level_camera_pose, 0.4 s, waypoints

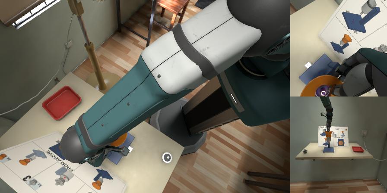R -67 571 56, 29 80 53, -38 60 -70, 13, tips 15 33 125, 21 61 125, 4 61 125. Base. Camera 787, 10 92 39, 99 -11 0
R483643264529580553462560430013t500500500i500500500m500500500 B500500500

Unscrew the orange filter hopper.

R478643270559580509421560488013t500501499i499500500 B499500500
